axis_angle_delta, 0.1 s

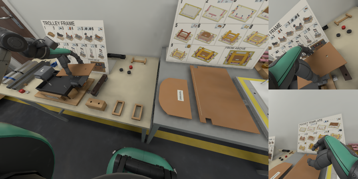R 471 -324 988, 26 84 -48, 90 -2 44, 17, tips 15 24 124, 15 69 126, 7 43 74, -10 40 66, -21 39 60. L 457 417 902, 1 -5 -100, -99 -13 -1, 86, tips 15 2 126, 24 -98 126, 6 -98 126, -10 -42 56, -22 -42 51. Base. Head 14 40. Camera 183 21 1188, 57 19 -80, 24 -97 -6

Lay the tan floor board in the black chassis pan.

right position: 0.0 0.0 0.0; rotation: -0.50 0.10 0.86 0.1; gripper: 1.7; thumb: 0.0 0.0 0.0; index: 0.0 0.0 0.0; middle: 0.0 0.0 0.0; ring: 0.0 0.0 0.0; little: 0.1 0.0 0.0
left position: -2.6 5.4 -0.1; rotation: 0.57 0.00 -0.82 3.6; gripper: 7.1; thumb: 0.0 -1.6 0.2; index: -0.1 1.0 0.2; middle: 0.0 0.6 0.0; ring: 0.0 0.0 0.0; little: 0.1 0.0 0.0
base: 0.0 0.0 0.0
